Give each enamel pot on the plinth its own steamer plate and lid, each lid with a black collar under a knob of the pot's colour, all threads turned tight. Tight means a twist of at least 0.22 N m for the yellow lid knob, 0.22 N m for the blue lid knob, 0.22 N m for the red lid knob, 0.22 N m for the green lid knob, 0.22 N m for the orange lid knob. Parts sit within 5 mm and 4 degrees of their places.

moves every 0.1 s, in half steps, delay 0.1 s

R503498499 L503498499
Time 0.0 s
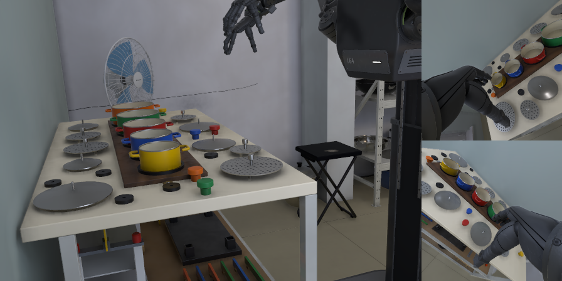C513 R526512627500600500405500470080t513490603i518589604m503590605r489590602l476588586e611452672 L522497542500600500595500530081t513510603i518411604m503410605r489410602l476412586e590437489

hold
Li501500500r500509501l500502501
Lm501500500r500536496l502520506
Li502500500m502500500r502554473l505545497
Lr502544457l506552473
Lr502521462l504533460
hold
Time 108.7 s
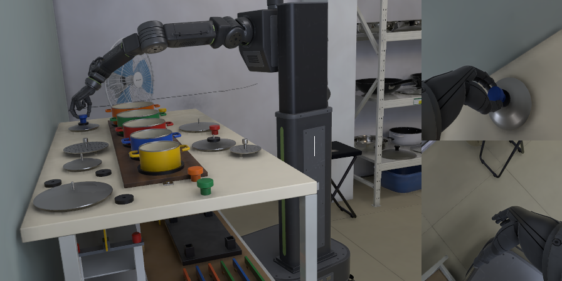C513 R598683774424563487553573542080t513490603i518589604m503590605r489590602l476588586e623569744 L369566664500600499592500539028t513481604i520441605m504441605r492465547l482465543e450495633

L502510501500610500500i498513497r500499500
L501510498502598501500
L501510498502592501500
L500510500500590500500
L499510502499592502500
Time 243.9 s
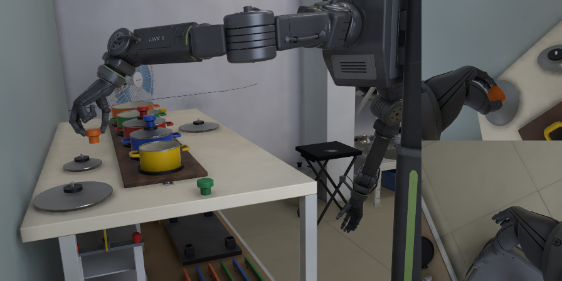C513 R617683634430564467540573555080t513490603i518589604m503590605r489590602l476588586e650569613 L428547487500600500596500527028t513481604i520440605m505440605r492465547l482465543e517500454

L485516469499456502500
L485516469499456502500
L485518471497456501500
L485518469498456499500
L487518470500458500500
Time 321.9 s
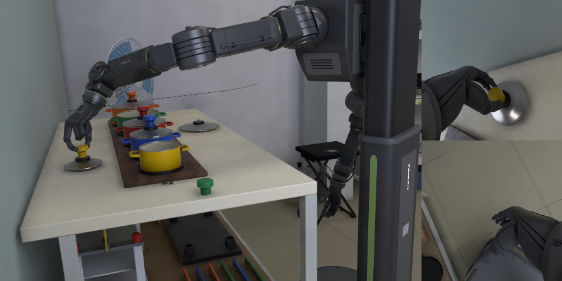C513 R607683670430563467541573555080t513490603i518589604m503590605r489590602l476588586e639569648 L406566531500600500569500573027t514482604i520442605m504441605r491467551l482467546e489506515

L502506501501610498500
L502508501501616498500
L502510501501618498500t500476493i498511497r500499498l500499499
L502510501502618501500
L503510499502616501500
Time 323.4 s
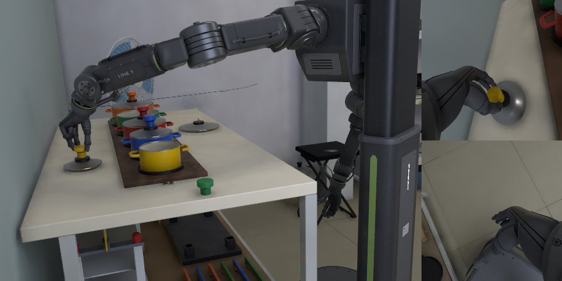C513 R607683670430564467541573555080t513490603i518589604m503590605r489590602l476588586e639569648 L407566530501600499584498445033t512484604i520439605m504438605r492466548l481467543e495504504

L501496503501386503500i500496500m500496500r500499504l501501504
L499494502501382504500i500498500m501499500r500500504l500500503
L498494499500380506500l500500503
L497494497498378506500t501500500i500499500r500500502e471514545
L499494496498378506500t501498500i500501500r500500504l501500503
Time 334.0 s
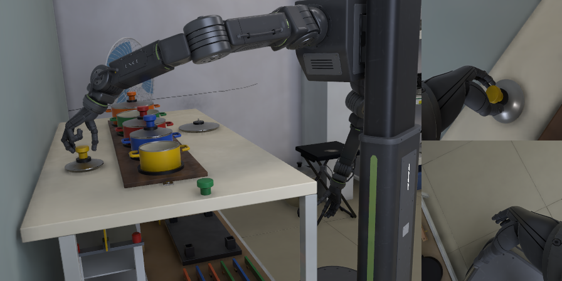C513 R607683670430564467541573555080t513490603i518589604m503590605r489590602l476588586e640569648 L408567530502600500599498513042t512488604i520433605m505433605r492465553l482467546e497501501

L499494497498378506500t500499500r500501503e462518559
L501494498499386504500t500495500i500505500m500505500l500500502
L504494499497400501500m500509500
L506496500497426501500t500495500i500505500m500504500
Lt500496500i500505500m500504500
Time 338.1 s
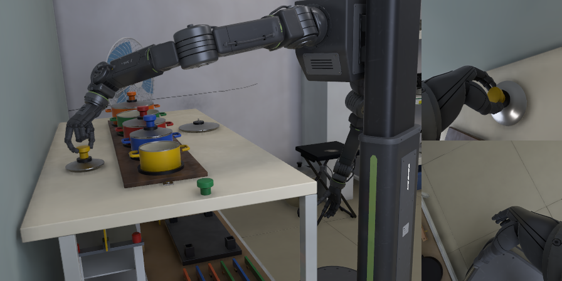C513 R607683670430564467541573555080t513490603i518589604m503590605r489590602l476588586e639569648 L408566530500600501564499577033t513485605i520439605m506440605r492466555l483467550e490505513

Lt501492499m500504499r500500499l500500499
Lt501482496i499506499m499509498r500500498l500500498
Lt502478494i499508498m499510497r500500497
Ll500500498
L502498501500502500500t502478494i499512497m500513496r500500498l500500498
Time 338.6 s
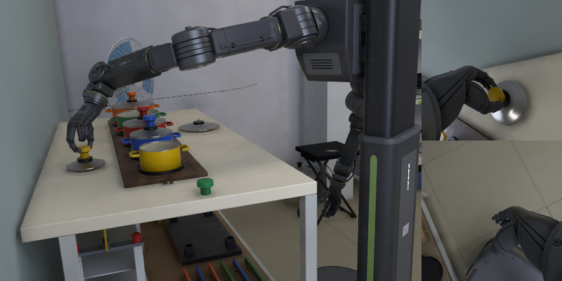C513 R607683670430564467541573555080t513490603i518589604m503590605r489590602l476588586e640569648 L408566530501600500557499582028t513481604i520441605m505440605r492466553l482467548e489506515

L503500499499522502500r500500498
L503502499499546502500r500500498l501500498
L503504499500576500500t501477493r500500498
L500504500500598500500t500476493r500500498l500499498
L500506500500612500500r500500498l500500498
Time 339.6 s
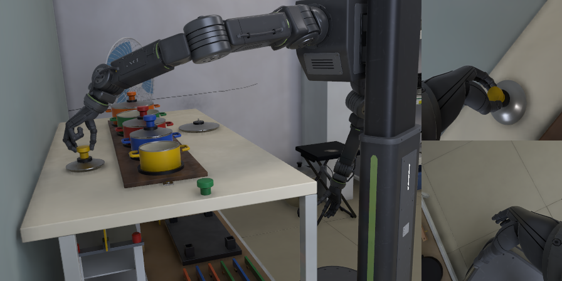C513 R607683670430563467540573555080t513490603i518589604m503590605r489590602l476588586e639569648 L409566530502600499600498494028t513481604i520441605m505440605r492466548l482466543e497501501

L500506500503604503500t502476493
L502504501503592503500t502479495i499511498m500512497r500499499
L502502501503568503500t500491498i499504499m499505499
L504498499502542501500t500499500i499499500m499499500r500501500l500501500
L503498499500500500500t499500500i499498500m500498500r500501501
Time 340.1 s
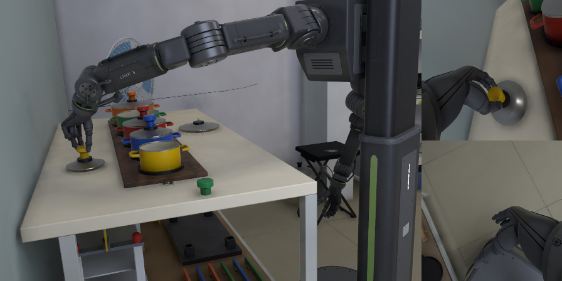C513 R607683670430563467541573555080t513490603i518589604m503590605r489590602l476588586e639569648 L409566530500600500572500431028t512482604i520442605m506441605r491464547l482465543e495504504

L503498497500462500500t499501500i500498500m500498500
L501498496498428499500t499501500i500497500m500497500
L503498499500408500500t500504500i500495500m500495500
L501496503501394503500t501505500i500495500m500495500r500501503l501501503
L501496503501386503500t501503500m500497500
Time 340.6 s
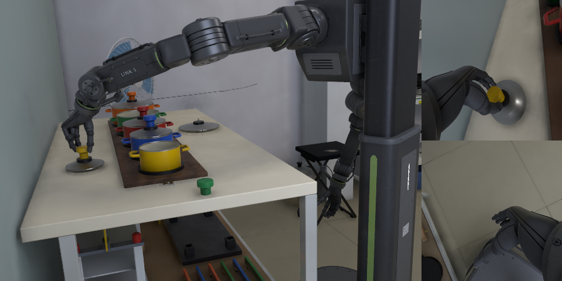C513 R607683670430564467541573555080t513490603i518589604m503590605r489590602l476588586e639569648 L409567529502600498588498452035t512485604i520437605m505436605r491465548l481466543e497501501

L500494500501382504500l501501505
L497492497500380506500r500499504
L497492497498380506500l500500503e470514543
Re500500500 L499494497498380506500t500498500i500501500m500501500r500500504l500500502e462518561
L501494498497388503500t500495500i500505500m500505500
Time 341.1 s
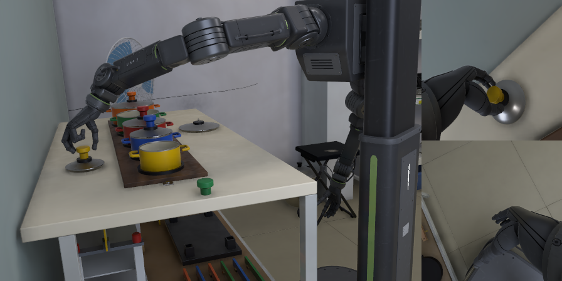C513 R607683670430564467541573555080t513490603i518589604m503590605r489590602l476588586e639569648 L409567529501600501595499532042t512488604i520434605m505433605r492466553l482467549e496502503

L504494499497402501500t500495500
L506496500497430501500t500495500i500505500m500505500
L506498500498460499500t500496500i500504500m500505500
Lt500499500i500504500m500499500
Lt501493499i499502500m500503499r500500499
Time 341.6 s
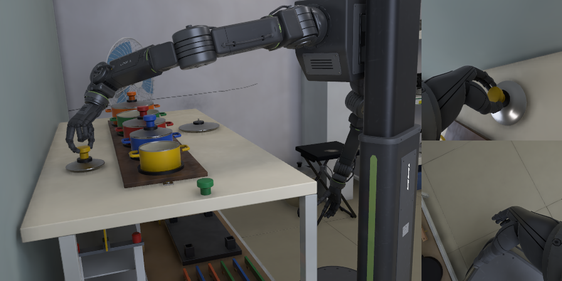C513 R607683670430564467541573555080t513490603i518589604m503590605r489590602l476588586e639569648 L408566529500600500559500581031t512483605i520439605m505439605r492466556l482467550e489505514

L504498501500498500500t502483496i499506499m500507498r500500498l500500498
Lt502479494i499508498m500510497r500500497
Lt502484496m500508498l501500498
L503498499500506500500t501482495i499510497m500510497r500500498l501499498
L503500499500530500500r500500498
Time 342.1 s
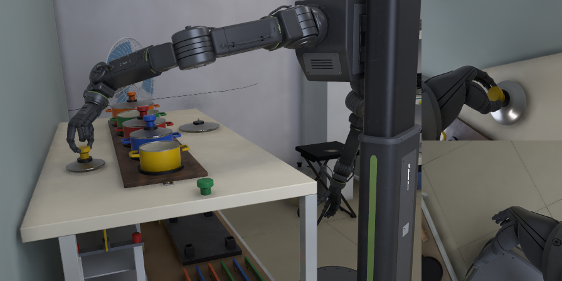C513 R607683670430564467541573555080t513490603i518589604m503590605r489590602l476588586e639569648 L409566529500600500557500582028t513481604i520440605m505439605r492466553l482467548e489505515

L503502499502556501500t501481495i499510498r500500498l500500498
L501504498502584501500t501480495m499511497r500500498l500500498
L500504500501602498500t502478493i498511497m499512496r500500498
L502506501500614500500t502475492i498512497m500513496r500500498l500500498
L502508501500618500500m500512496r500499498
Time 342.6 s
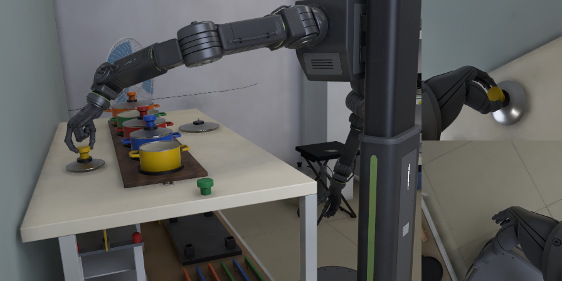C513 R607683670430563467540573555080t513490603i518589604m503590605r489590602l476588586e639569648 L409566529500600500585500553028t513481604i520441605m505440605r492466550l482466545e493503506

L504510501502618501500l500499499
L502510501502616501500r500499499l500499499
L502510501502614501500
L500508500501608503500
L499506502501600503500t502476492r500499499l500499499
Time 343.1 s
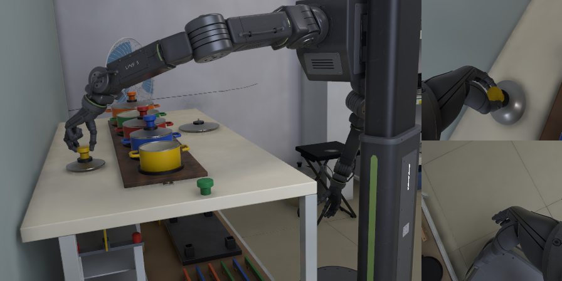C513 R607683670430563467540573555080t513490603i518589604m503590605r489590602l476588586e639569648 L409567530502600500596498473028t513480604i520441605m505440605r492465548l482465543e498500500

L501504503501586503500t501481495i499509498m500509498
L502500501503562503500t500493499i500503500m500503500l500500501
L502498501t499500500i500499500m500499500r500501501l500501501
L503498499502492501500t500501500i500498500m500498500
L503498499501456498500t499501500i500498500m500498500
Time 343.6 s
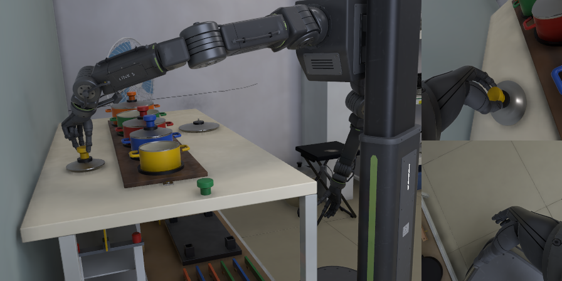C513 R607683670430564467541573555080t513490603i518589604m503590605r489590602l476588586e639569648 L409566530500600500568500427030t513482605i520440605m504440605r492465547l482465543e494504505

L503498497499424497500t499501500i500498500m500497500
L503498499498406499500t500505500i500495500m500495500r500500501l501500501
L501496503499396502500i500495500m500495500r500500503l500500502
L501494504501392504500m501497500l500501503
L497494501501386504500m501500500
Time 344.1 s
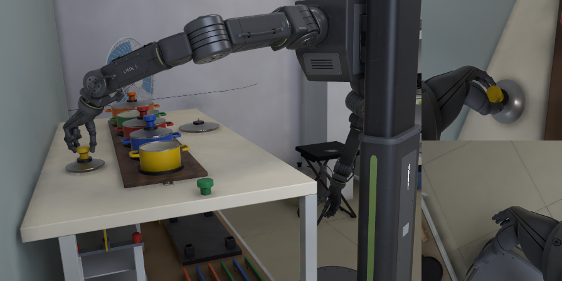C513 R607683670430564467541573555080t513490603i518589604m503590605r489590602l476588586e639569648 L409567529502600499595497468040t513487605i520435605m504434605r492466549l482466544e498500500

L496494499501382504500r499500503l501502503
L498494495499380504500e471516541
L501494496499380504500t500498500i500501500r500501504l501500503
L503494497497388503500t500495500i500505500m500505500
L504496499497402501500r500500502
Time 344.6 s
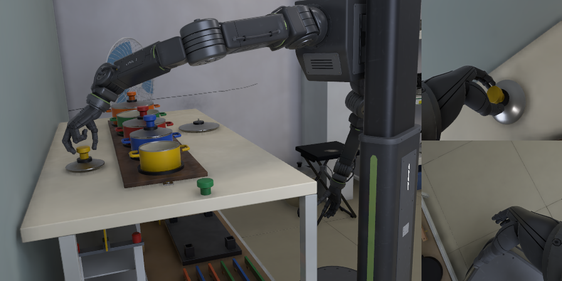C513 R607683670430564467541573555080t513490603i518589604m503590605r489590602l476588586e639569648 L409567529501600501588498548042t513488605i520434605m505434605r491466554l482468549e494502505

L506496502497430501500t500495500i500505500m500505500
L506498502498460499500t500496500i500505500m500505500
L504498499t500496500i500505500
Lt500494498i500503499m500502499
Lt501484496i499506498m500506498r500500498l500500498
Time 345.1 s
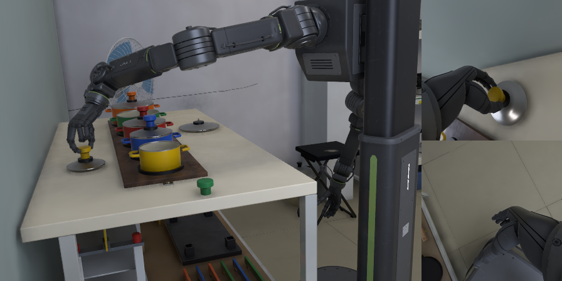C513 R607683670430564467541573555080t513490603i518589604m503590605r489590602l476588586e640569648 L409566529500600500557500582031t513483605i520440606m505439605r491466556l482467550e489506514

Lt502475492i499510497m499510496
Li498511497m499511496r500500497
Lt502476493i498512497m500512496l501500498
Lr500500498
Lr500500498l501500498
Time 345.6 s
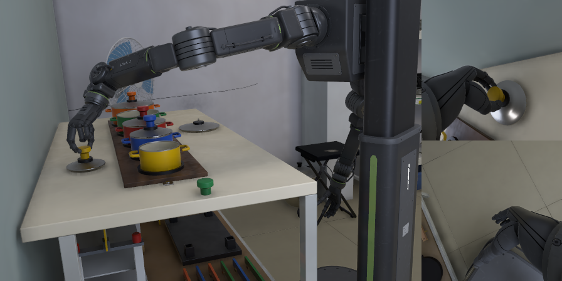C513 R607683670430564467541573555080t513490603i518589604m503590605r489590602l476588586e640569648 L409566529500600500557500582028t513481604i520441605m505440605r492466552l483467547e489506514

L502498501500514500500r500500498l500500498
L502500501500536500500
L503502499500566500500r500500498l500500498
L503504499500590500500
L503504499500606500500
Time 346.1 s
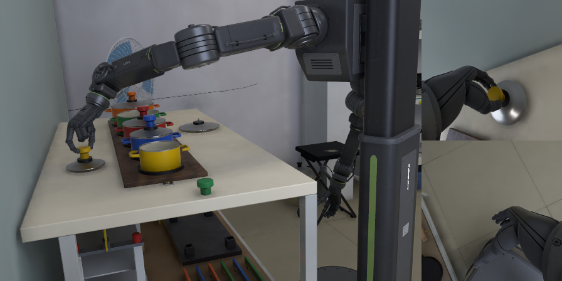C513 R607683670430563467540573555080t513490603i518589604m503590605r489590602l476588586e640569648 L409566529500600500579500562028t513481604i520441605m505440605r492467550l482467544e492504508

L502506501500614500500t502476492r500499498l500499499
L502508501500618500500
L503510503503618499500
L502510501502616501500
L502508501502612501500
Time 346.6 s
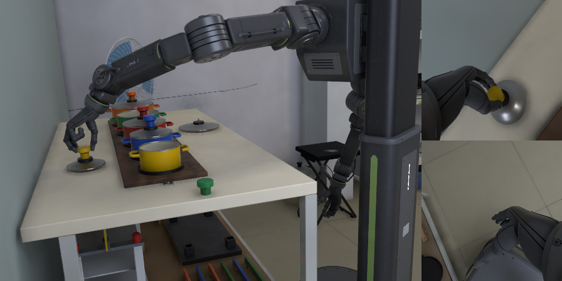C513 R607683670430563467540573555080t513490603i518589604m503590605r489590602l476588586e639569648 L409567530502600500599498483028t513480604i520440605m505439604r492466548l482466543e498500500

L500506500501606503500
L499504502501596503500
L501502503503580503500t501485496i499508498m500508498r500499500
L502498501504554501500t500497500i500501500m500501500r500499500
L502496501502522501500t499500500i500499500m500499500r500501500
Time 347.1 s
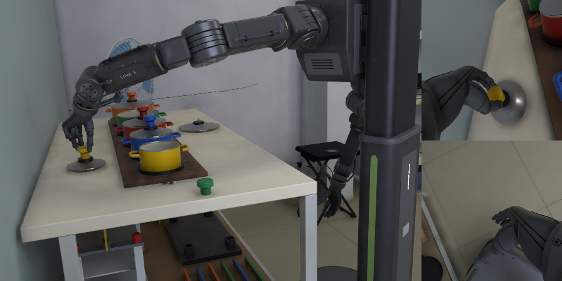C513 R607683670430563467541573555080t513490603i518589604m503590605r489590602l476588586e639569648 L409567529500600500570500428029t514482604i520440605m505440605r492465548l482466543e495504504

L503496499500482500500t499501500i500498500m500498500r500501500
L503498497498446499500t499501500i500498500m500497500
L503498497500418500500t499502500i500497500m500497500
L503498499500402500500t500505500i500495500m500495500r500500502l500500501
L501496503501394503500t499504500i500495500r500500503l501502502
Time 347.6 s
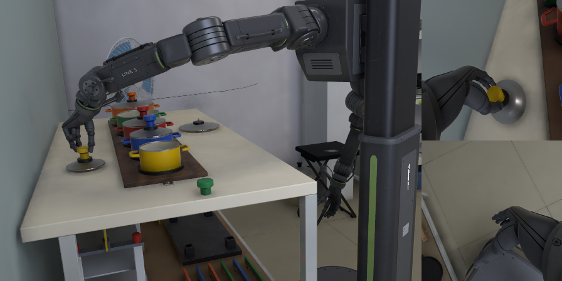C513 R607683670430564467541573555080t513490603i518589604m503590605r489590602l476588586e640569648 L409567529502600499587498451035t513484604i520437605m505436605r492466548l482466543e497502501

L501494503501390504500i500497500m500498500r500501503l500501504
L497494501500386506500r500500505
L498494499500382506500l500500502
L499494497499378504500l500500501e466516548
Re500500500 L501496496499380504500t500497500i500502500m500502500r500500502l500500503
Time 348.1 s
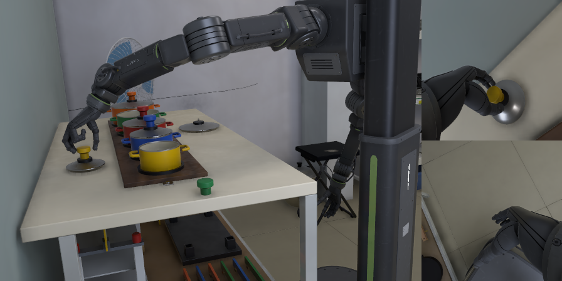C513 R607683670430564467541573555080t513490603i518589604m503590605r489590602l476588586e639569648 L409567529501600500596499528042t513488604i520433605m505433605r492466554l482467548e497501501

L501494498497392503500t500495500i500508500m500508500
L504494499497410501500t500495500i500505500m500509500
L506496500498440499500t500496500i500504500m500504500
Lt500501500i500504500m500499500
L504498499498486499500t501492499m500503499r500500499l501500499
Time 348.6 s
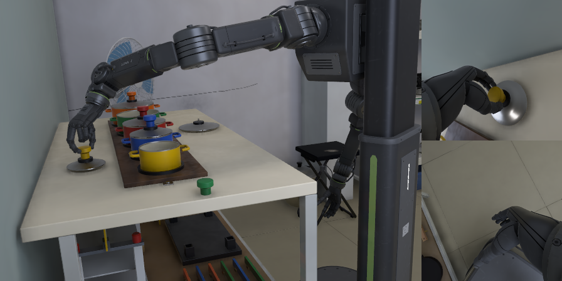C513 R607683670430564467541573555080t513490603i518589604m503590605r489590602l476588586e640569648 L409566529500600500559500580032t512484605i520439605m505439605r492467555l482467550e490505512

Lt501485497i499506499m500507498r500500497l501500498
Lt501488498i499503499m500505499
L502498501500500500500t501487497i499505498m500505498l501500498
L503498499500514500500t501484496i499508498m500507498r500500498l500500498
L503500499500538500500r500500498
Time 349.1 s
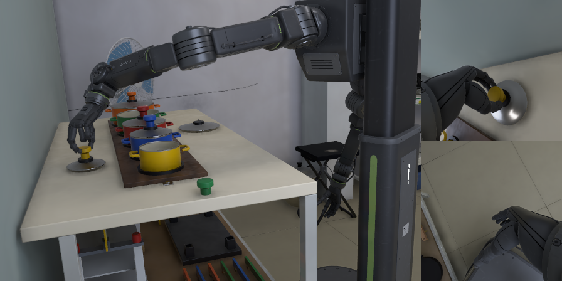C513 R607683670430564467541573555080t513490603i518589604m503590605r489590602l476588586e640569648 L409566529500600500557500582029t513482604i520440605m505440605r492467553l483467548e489505514

L503502499500566500500t501483496i499509499m500509498r500500498l500500498
L502502501503590499500i499509498r500500498
L500504500503606499500t501481495i499511498m499510497r500500498l500499498
L500506500502614501500t501478493i499512497m499511496r500500498
L502508501500616500500t502476492i499513497m500512496l500499498
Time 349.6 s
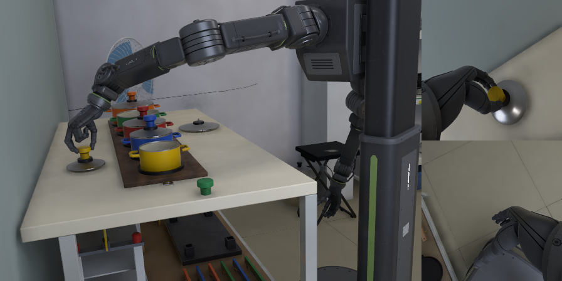C513 R607683670430563467540573555080t513490603i518589604m503590605r489590602l476588586e640569648 L409567529501600500591499541028t513482604i520441605m505441605r492467550l482466545e494503505

L504510501500616500500r499499499
L502508501502614501500
L502508501502610501500l500499499
L499506502501606503500
L499504502501596503500r500499499
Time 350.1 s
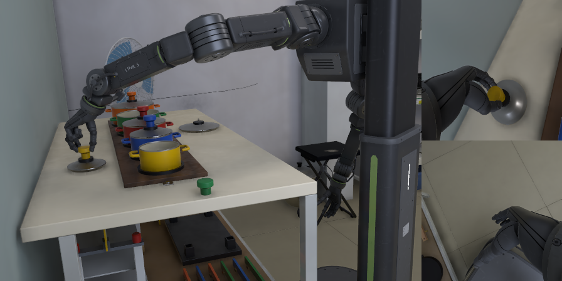C513 R607683670430563467540573555080t513490603i518589604m503590605r489590602l476588586e639569648 L409567529502600499592498462028t513481604i521441605m506441604r491466548l482465543e498500500

L502502501503582503500t501484496i498508498m499508498
L502498501504556501500t500496500i500502500m500502500r500501500
L502496501502526501500t499500500i500499500m500499500r500501501
L503496499500486500500t499501500i500498500m501498500
L504498499498450499500t499501500i500498500m500498500
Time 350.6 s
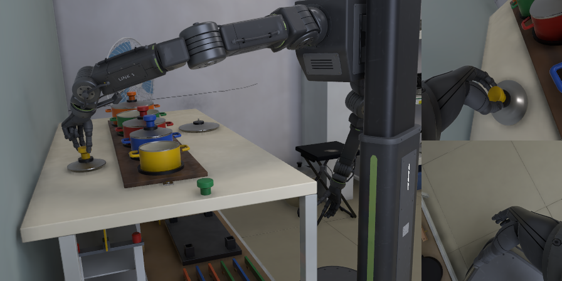C513 R607683670430564467541573555080t513490603i518589604m503590605r489590602l476588586e639569648 L409567529500600500569500428032t513484604i521439605m505440605r492466548l482465543e495504504

L505498498498420499500t499502500i500497500m500497500
L504496501500404500500t500505500i500495500m500494500r500500501l500501502
L501496503501394503500t500504500r500500502
L499496502501390503500m500497500r500500504l500502505
L497494501501386504500l500501503
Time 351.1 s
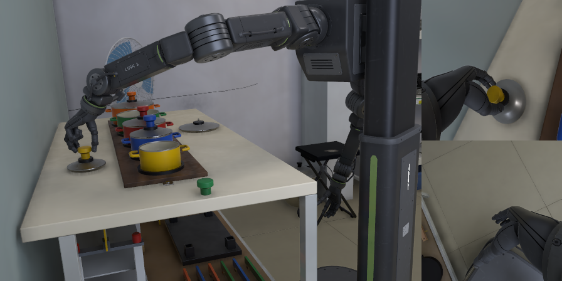C513 R607683670430564467541573555080t513490603i518589604m503590605r489590602l476588586e640569648 L410567529503600499599497485042t513488604i521434605m506433605r492466550l482466545e498500499

L496492499500382506500i499500500l500500503
L499494497498380506500r500500502l500500501e468516542
L499494496499380504500t500497500i500502500m500502500r500500503l501501503
L501494498497390503500t500495500i500505500m500507500l501501502
L504494499497406501500t500495500
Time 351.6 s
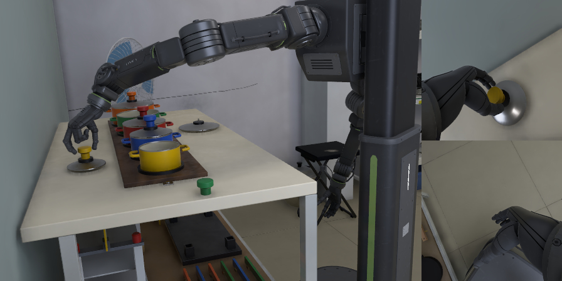C513 R607683670430564467541573555080t513490603i518589604m503590605r489590602l476588586e640569648 L409566529500600501578499563038t513486604i520436605m506436605r492466555l482468550e493503508

L506496500498436499500t500495500i500505500
L506498500t500496500i500505500m500504500
L504498499498486499500i500501500m500501500
Lt501488497i499505499m499506498r500500499l500499499
Lt502478494i499509498m499510497r500500497l500500498
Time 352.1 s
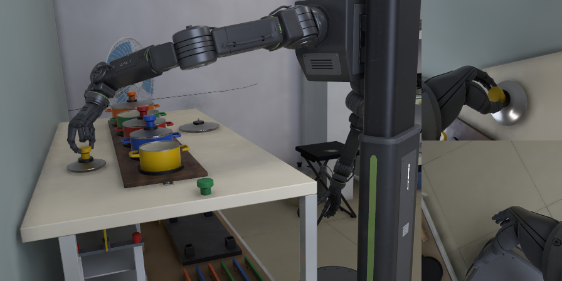C513 R607683670430564467541573555080t513490603i518589604m503590605r489590602l476588586e640569648 L409566529500600500557500582031t512483605i520440605m506439605r492466555l482468550e490505513

Lt502476492i499511497m499512496l501500498
Lt502476492i499513496m500514495l501500498
L503498499500510500500r500500498l501500498
L503500499500534500500i498513497r500500498l500500498
L503502499500562500500t502476492m500513496r500500498l500500498
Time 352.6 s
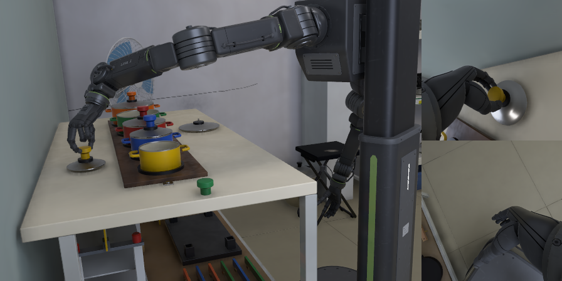C513 R607683670430564467541573555080t513490603i518589604m503590605r489590602l476588586e640569648 L409566529500600500559500581028t513481604i520441605m505441605r492466552l483467547e489505514

L502504501502590501500
L502506501503606499500r500500498l500500498
L502506501503614499500
L502508501501616498500
L501510503500616500500t501477493i499512497m499512496r500499499l500499499
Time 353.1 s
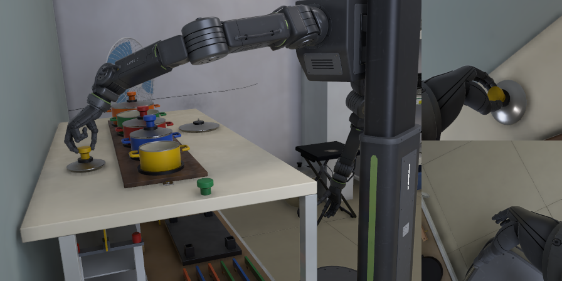C513 R607683670430563467540573555080t513490603i518589604m503590605r489590602l476588586e640568648 L409567529501600500596499527028t513481604i520441605m505441605r492467549l482467544e496502503

L501510503502614501500
L501510503502610501500
L501508503501606503500
L501506503501598503500r500499499l500499499
L501504503503584503500t501483496i499508498m500509498
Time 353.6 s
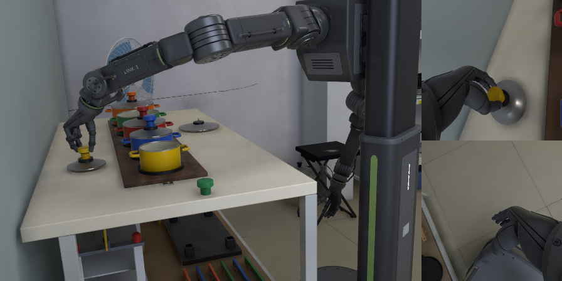C513 R607683670430563467540573555080t513490603i518589604m503590605r489590602l476588586e640569648 L410567529501600499587498450028t513481604i520441605m505441605r492466548l482466544e497501500

L504500501504560501500t500495499i500502499m500503499r499500500l501500500
L504498501502530501500t500501500i500499500m500499500r500501501l500501501
L504498499500488500500i500498500m500498500
L504498499500452500500t500501500i500498500m500498500
L503498497500422500500t500501500i500497500m500497500
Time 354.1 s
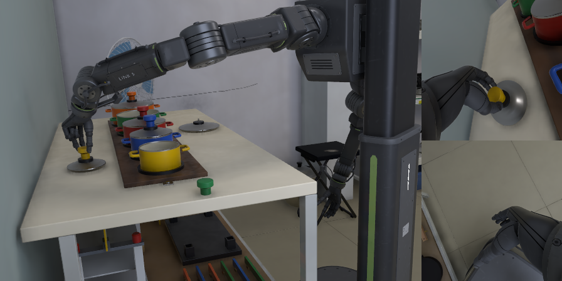C513 R607683670430564467541573555080t513490603i518589604m503590605r489590602l476588586e640569648 L409567529500600500572499430032t513484604i520439605m504439605r492466548l482466544e495504504

L503498499500406500500t500505500i500494500m500494500r500500501l500500501
L501496503501396503500m500494500r500501502l501501503
L501496503501390503500i500497500m501497500r500499504
L497494501501386504500t500501500r500500504
L496492499499382504500r500500503l500500501
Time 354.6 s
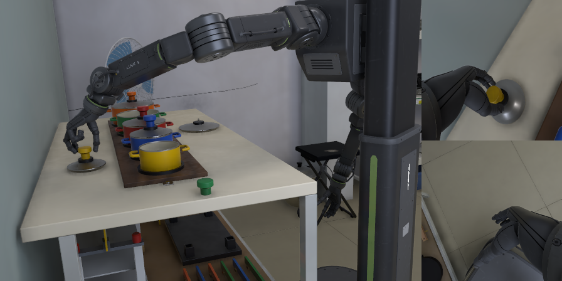C513 R607683670430564467541573555080t513490603i518589604m503590605r489590602l476588586e640569648 L410567529502600500600498492042t513488604i520434605m505433605r492466551l482467547e498500499

L499494497499380504500r500501502l500500501e466516543
L499494496499378504500t500498500i500501500m500501500r500500503l500500503
L501494496497388503500t500495500i500505500m500507500
L504494499497404501500m500510500
L506496500497432501500t500495500i500504500m500504500
